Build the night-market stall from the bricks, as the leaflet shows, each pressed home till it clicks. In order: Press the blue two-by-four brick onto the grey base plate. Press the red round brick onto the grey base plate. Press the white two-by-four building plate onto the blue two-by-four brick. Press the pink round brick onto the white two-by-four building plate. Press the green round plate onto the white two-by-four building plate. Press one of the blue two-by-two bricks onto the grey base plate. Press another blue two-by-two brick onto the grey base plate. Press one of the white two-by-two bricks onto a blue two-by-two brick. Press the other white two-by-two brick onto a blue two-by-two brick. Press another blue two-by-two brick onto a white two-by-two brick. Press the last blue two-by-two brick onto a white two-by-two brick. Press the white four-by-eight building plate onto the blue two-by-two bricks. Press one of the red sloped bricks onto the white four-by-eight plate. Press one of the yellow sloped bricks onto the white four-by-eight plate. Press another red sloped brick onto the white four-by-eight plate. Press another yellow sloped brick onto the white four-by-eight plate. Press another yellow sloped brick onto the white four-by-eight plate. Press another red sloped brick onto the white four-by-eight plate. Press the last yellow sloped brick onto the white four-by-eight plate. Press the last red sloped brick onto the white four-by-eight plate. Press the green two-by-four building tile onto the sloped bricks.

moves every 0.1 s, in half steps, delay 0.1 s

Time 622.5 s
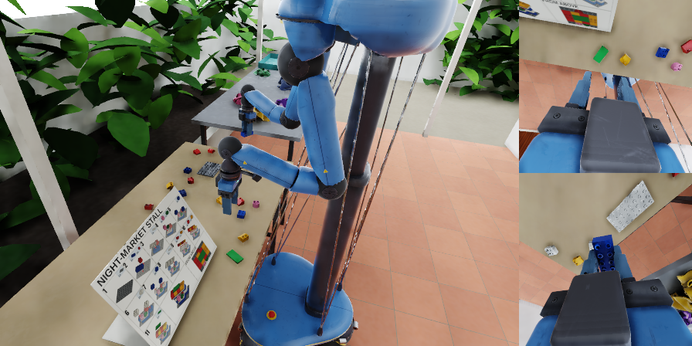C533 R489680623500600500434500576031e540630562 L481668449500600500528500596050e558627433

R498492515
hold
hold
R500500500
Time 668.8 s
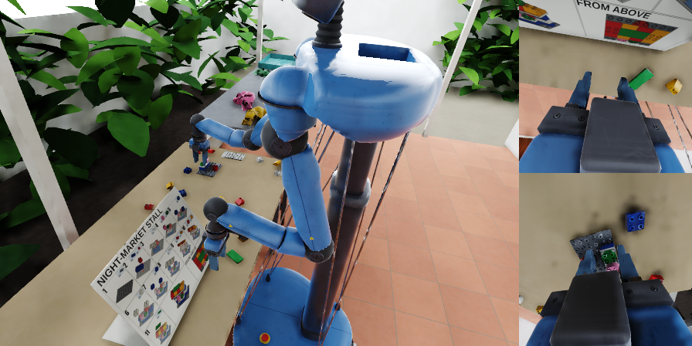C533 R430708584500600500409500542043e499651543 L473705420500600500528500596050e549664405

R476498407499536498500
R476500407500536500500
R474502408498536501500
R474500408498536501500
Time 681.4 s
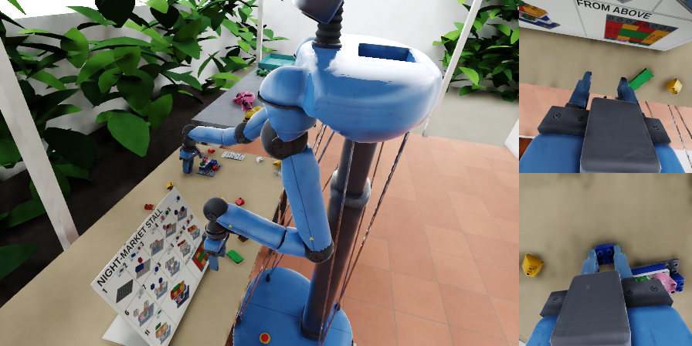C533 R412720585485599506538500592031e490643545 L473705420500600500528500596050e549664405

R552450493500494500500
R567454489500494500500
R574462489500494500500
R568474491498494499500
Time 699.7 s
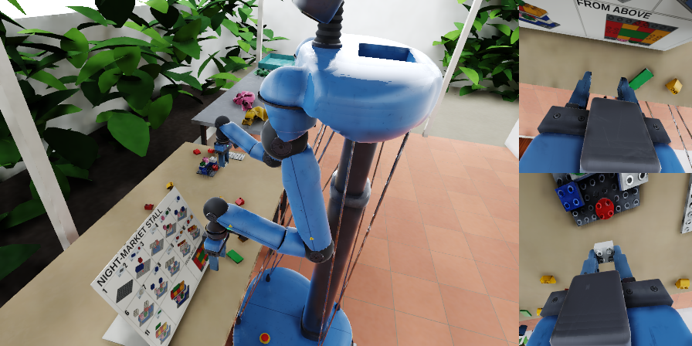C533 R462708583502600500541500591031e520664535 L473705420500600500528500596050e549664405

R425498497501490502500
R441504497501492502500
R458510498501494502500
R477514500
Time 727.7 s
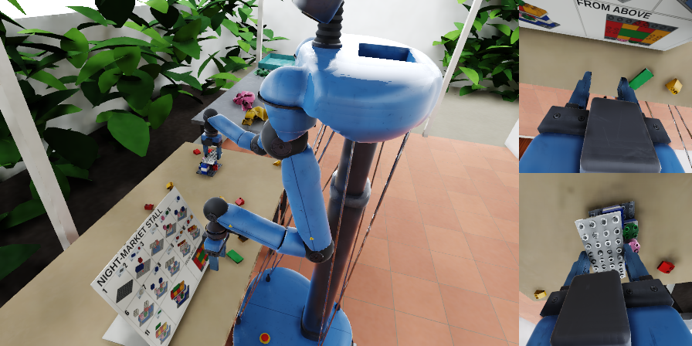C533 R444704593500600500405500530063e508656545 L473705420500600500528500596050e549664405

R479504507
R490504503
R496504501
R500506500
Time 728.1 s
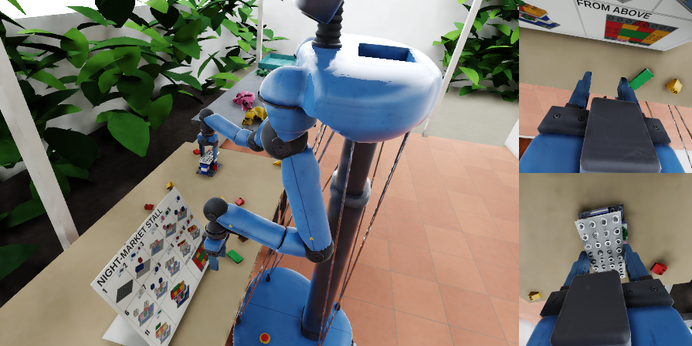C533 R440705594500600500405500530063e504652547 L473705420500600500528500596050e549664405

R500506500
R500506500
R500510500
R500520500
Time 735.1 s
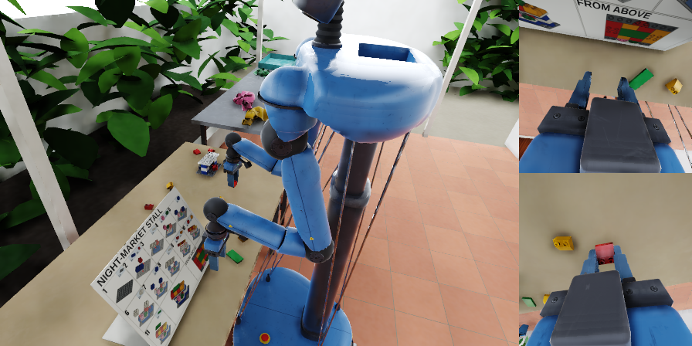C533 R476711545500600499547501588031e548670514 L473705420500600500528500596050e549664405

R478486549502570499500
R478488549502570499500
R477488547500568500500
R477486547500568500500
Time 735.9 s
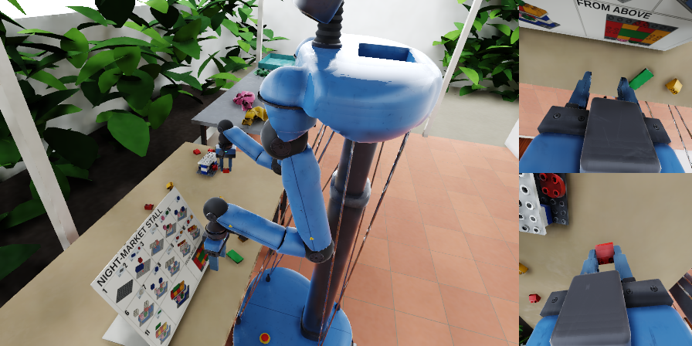C533 R465705567500600499600500500031e531668525 L473705420500600500528500596050e549664405

R477486547502568499500
R478488549500568500500
R478488549500570500500
R478486549500570500500
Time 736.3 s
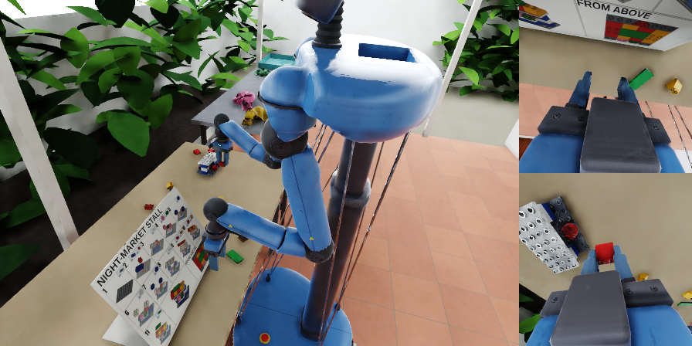C533 R460702578501600499586499449031e523665532 L473705420500600500528500596050e549664405

R477486547502570501500
R477486547502570501500
R477488547500568500500
R477488547500568500500
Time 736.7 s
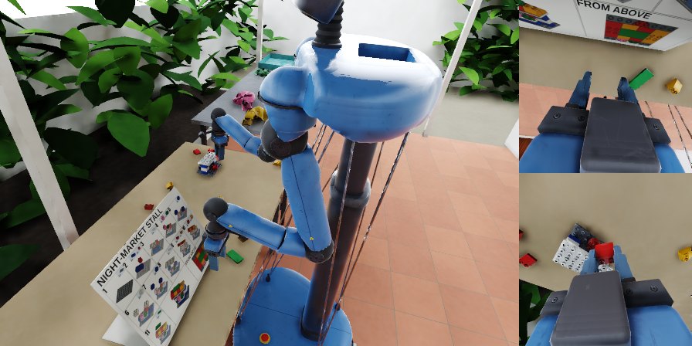C533 R455700588500600500547500412031e516661539 L473705420500600500528500596050e549664405

R480488549500568500500
R479490547500566500500
R481494540502558499500
R484498533502548499500
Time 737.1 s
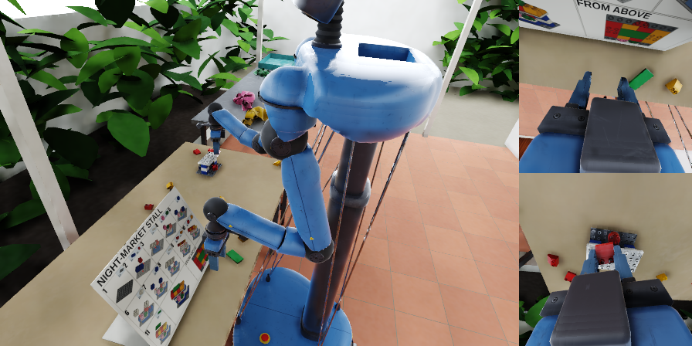C533 R450698599501600499498499400031e510655547 L473705420500600500528500596050e549664405

R487502528501540502500
R489506521501530502500
R493510514500516500500
R499512504
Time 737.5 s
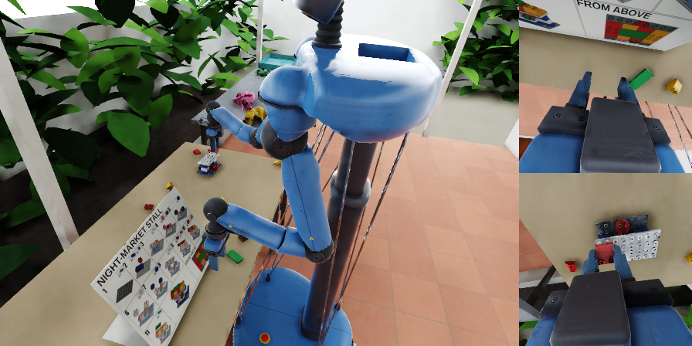C533 R447699604500600499471499404031e506651552 L473705420500600500528500596050e549664405

R500508500
hold
hold
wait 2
R501508502
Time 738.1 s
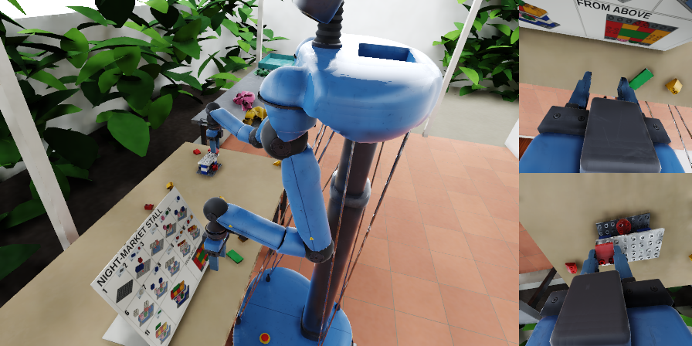C533 R447700605500600499470499405031e506651552 L473705420500600500528500596050e549664405

R501516502502500499500
R500514500
R499512498
R500516500
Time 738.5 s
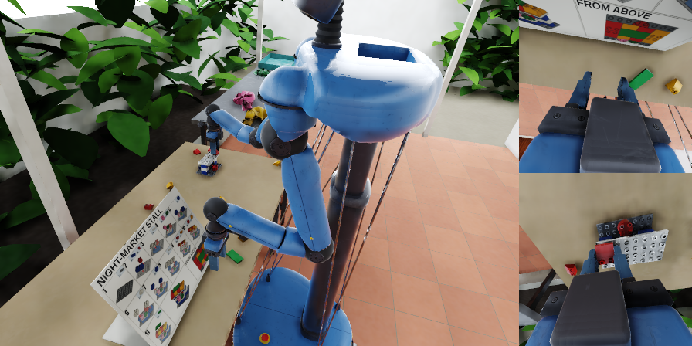C533 R447703605501600500470500405031e506651552 L473705420500600500528500596050e549664405

R500520500
R500520500
R500516500
hold
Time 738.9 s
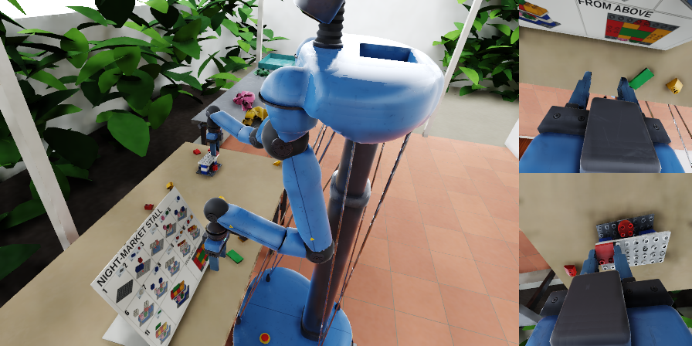C533 R447704605500600500470500405031e506651552 L473705420500600500528500596050e549664405

hold
R500508500
R500502500500500500512
R500500500
hold
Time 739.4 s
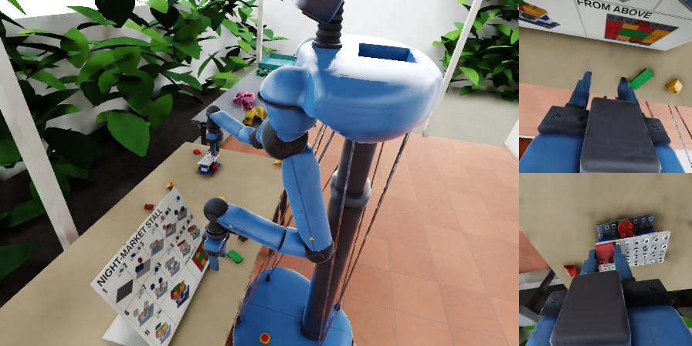C533 R447704605500600500470500405031e506652552 L473705420500600500528500596050e549664405

hold
hold
hold
R500496500
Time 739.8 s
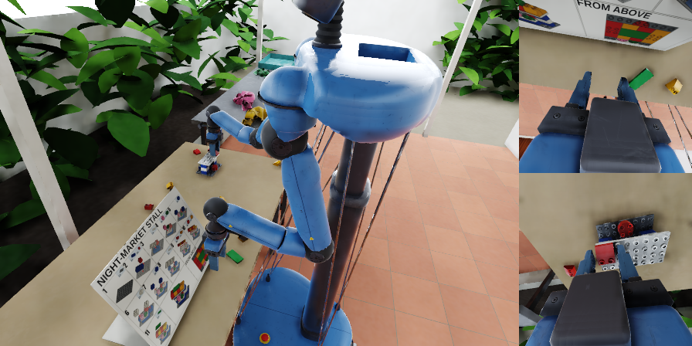C533 R447704605500600500470500405043e506652552 L473705420500600500528500596050e549664405

R500480500
R506466500500496500500
R540466504500484500500
R576476507500470500472
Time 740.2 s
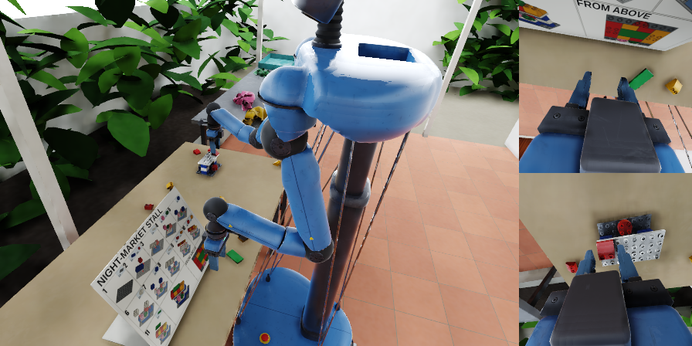C533 R448699605500600500473500404043e506652552 L473705420500600500528500596050e549664405

R599494507499460498500
R608508509499456498500
R610516511498456501500
R610518509500458500500
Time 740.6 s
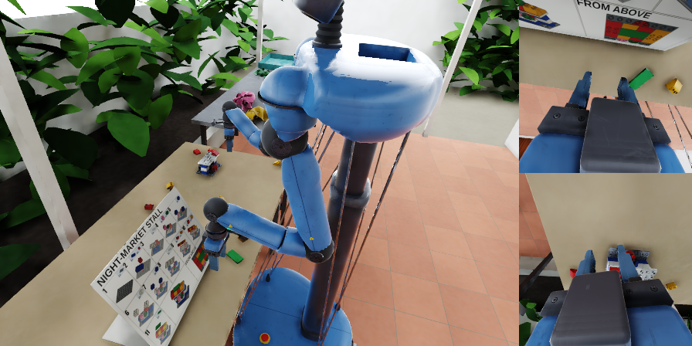C533 R470698607500600500503500400037e518659548 L473705420500600500528500596050e549664405

R610516509499458498500
R608516509499456498500
R608516509499456498500
R608516509499458498500
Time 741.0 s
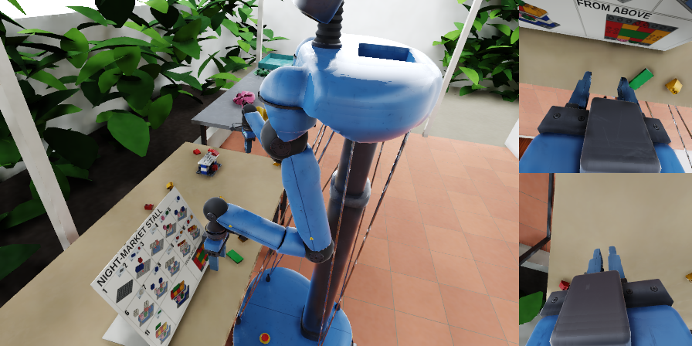C533 R492702609499600500532500405015e531664543 L473705420500600500528500596050e549664405

R608516511500458500500
R608518511502456499500
R603518508501458498500
R599520507499460498500
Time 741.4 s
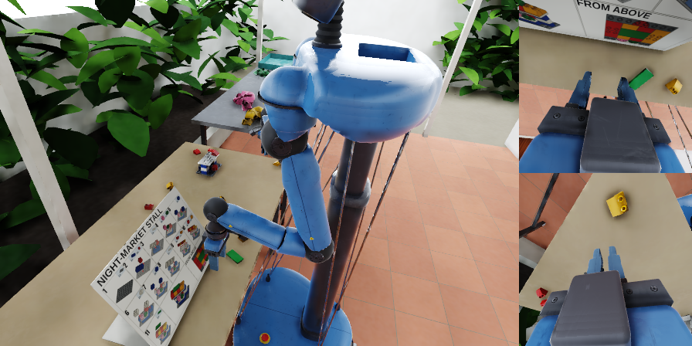C533 R519706612499600500564501423015e540667538 L473705420500600500528500596050e549664405

R581524508499468498500
R557526506499476498500
R532524504499486498500
R513520501502494499500
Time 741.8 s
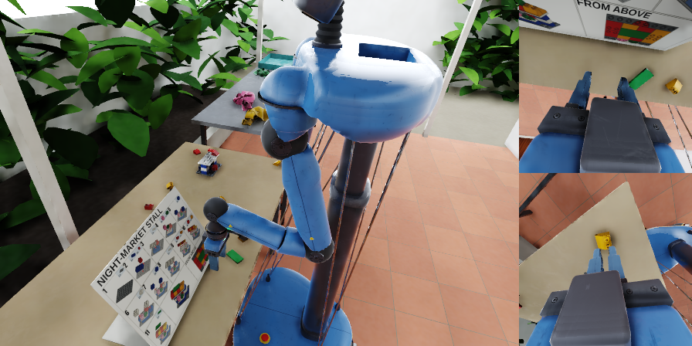C533 R534711613500600499580500439015e544667536 L473705420500600500528500596050e549664405

R502510499
R500502500
hold
hold
R500512500
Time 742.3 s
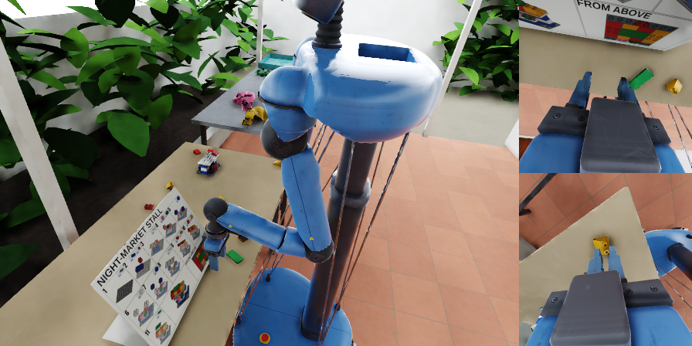C533 R535713614500600500581500441015e545668535 L473705420500600500528500596050e549664405

R498522501499502498500
R499520498
R500514500500500500500
R500512500
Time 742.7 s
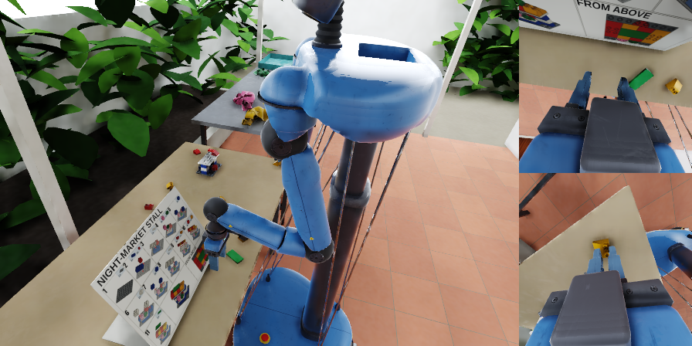C533 R535717614501600500580500440015e545668535 L473705420500600500528500596050e549664405

R500510500
R500506500
hold
hold
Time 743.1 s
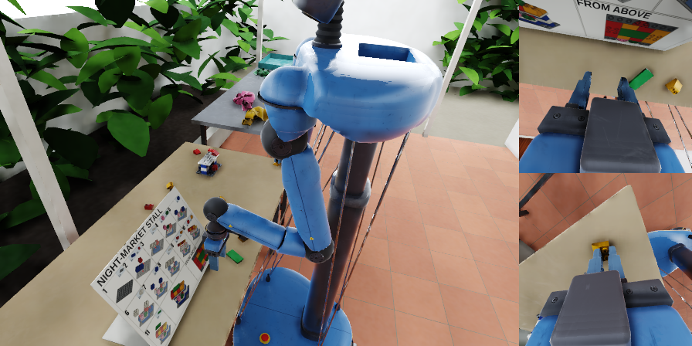C533 R535719613500600500580500440015e545668535 L473705420500600500528500596050e549664405

R500500500500500500486
hold
hold
hold
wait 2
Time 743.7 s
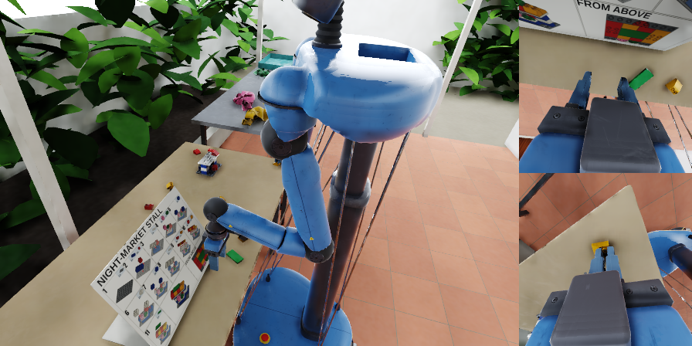C533 R535719614500600500580500440009e545668535 L473705420500600500528500596050e549664405

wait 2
R498486499500492500500
R491474498500482500500
R472468497500464500500
R455470493500446500500
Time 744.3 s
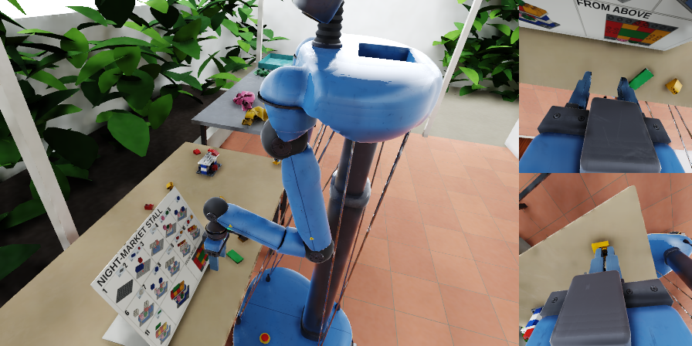C533 R533715613500600500586500449009e545668535 L473705420500600500528500596050e549664405

R444474490498436501500
R439478489498432501500
R437480489500432500500
R438482491500434500500
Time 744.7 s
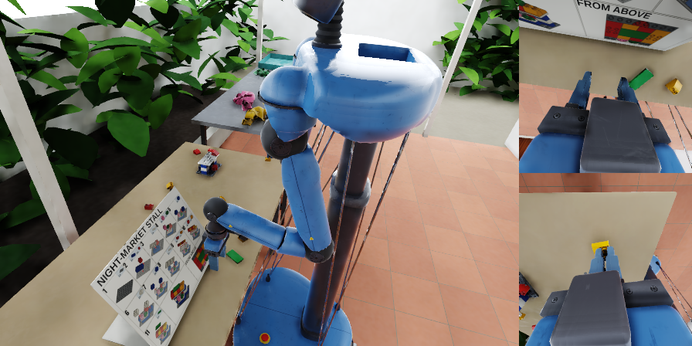C533 R521710611501600500600499496009e542667536 L473705420500600500528500596050e549664405

R438482491498434501500
R437482489499432502500
R437484489501432502500
R435484490500432500500
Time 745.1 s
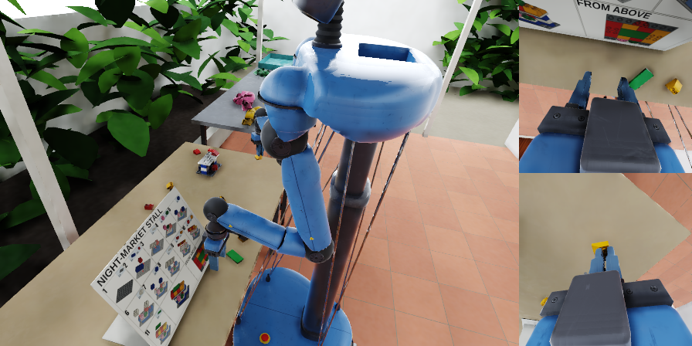C533 R507706609500600500588500547009e538667537 L473705420500600500528500596050e549664405

R435484490500432500500
R437484489501434502500
R437482489499434502500
R437482489498432501500
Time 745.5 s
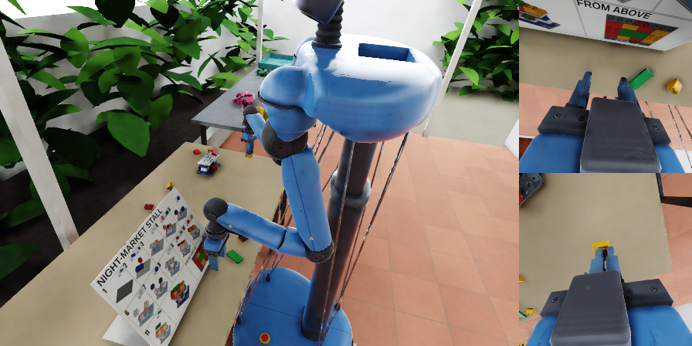C533 R492702606500600500553500585009e533665540 L473705420500600500528500596050e549664405

R437484489500432500500
R437484489500432500500
R437482489501432502500
R437482489501434502500
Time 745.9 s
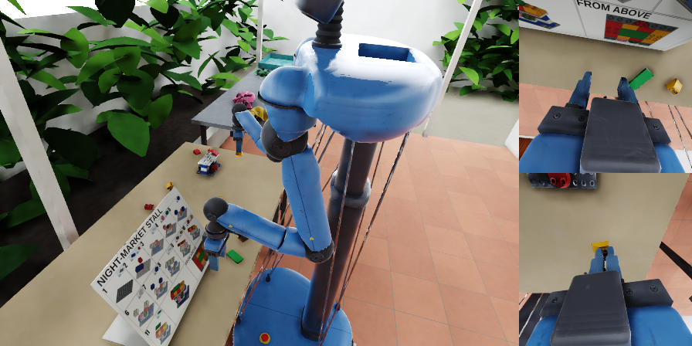C533 R480699604501600500509500600009e526663543 L473705420500600500528500596050e549664405

R437482489500434500500
R437484489500432500500
R437484489500432500500
R437482489498432501500
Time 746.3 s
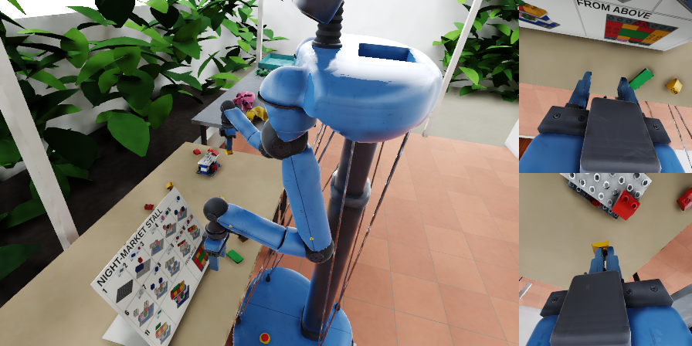C533 R464695601500600500452500588009e518660546 L473705420500600500528500596050e549664405

R437484489499434502500
R439486489501438502500
R448490491501444502500
R455494493500452500500
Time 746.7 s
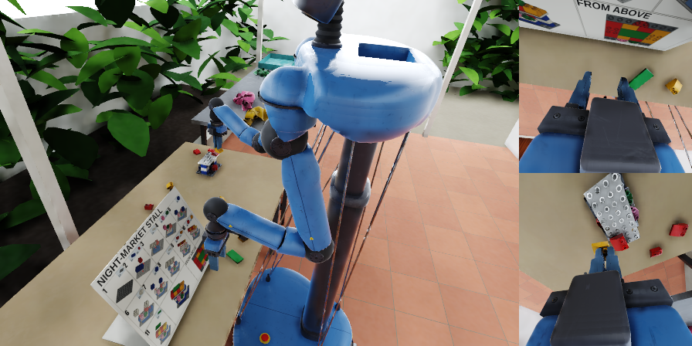C533 R451692599500600500416501555009e510655548 L473705420500600500528500596050e549664405

R463502493500462500500
R472506495501472502500
R485510498501486502500
R494512500500496500500
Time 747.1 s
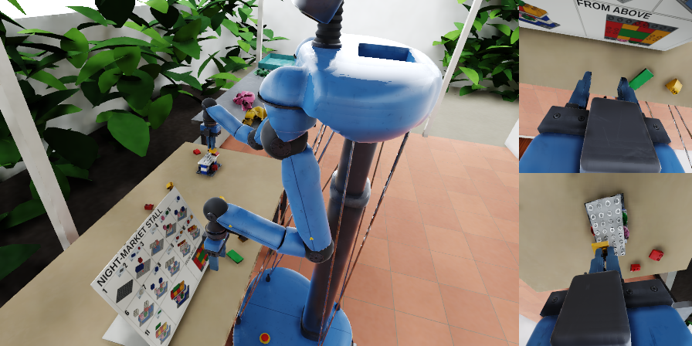C533 R443693597500600499405500531009e504652549 L473705420500600500528500596050e549664405

hold
R500502500
R500500500
hold
R500500500
R500510500
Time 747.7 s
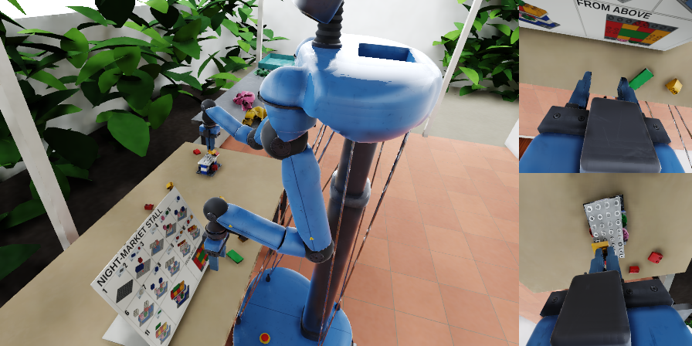C533 R443694597500600499405501530009e504651549 L473705420500600500528500596050e549664405

R500518500501500502500
R500522500
R502520499
R502512501
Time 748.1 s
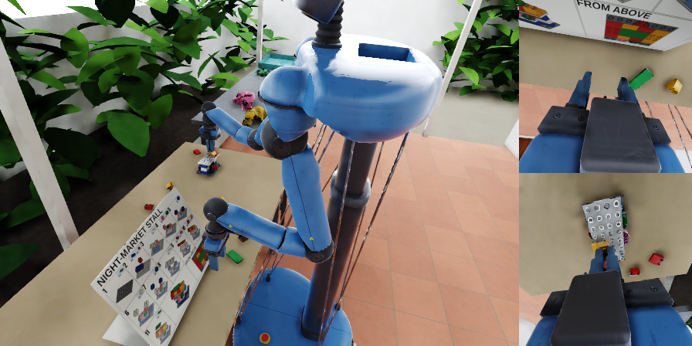C533 R443697597500600500405500530009e505652549 L473705420500600500528500596050e549664405

R502506506
R501506504
R501510502
R500516500501500502500
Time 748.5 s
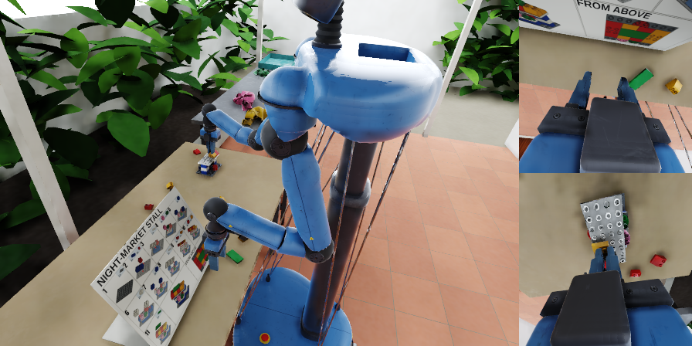C533 R443700598500600499405500530009e505652549 L473705420500600500528500596050e549664405

R500520500501500504500
R502520499
R502516499501500502500
hold
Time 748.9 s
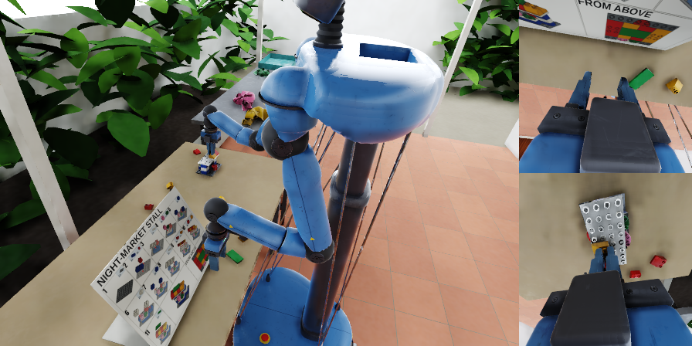C533 R443701598498600501405498530009e506653548 L473705420500600500528500596050e549664405

hold
R500508500499500496500
R500500500498500494510
R500500500499500496507
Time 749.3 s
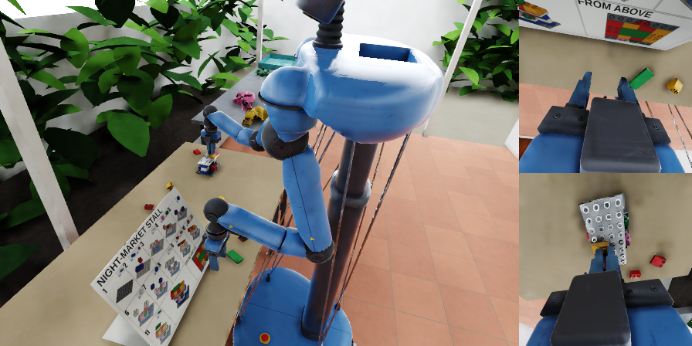C533 R443701598498600501405498530009e506653548 L473705420500600500528500596050e549664405

hold
hold
R502496499
R507484502500504500500
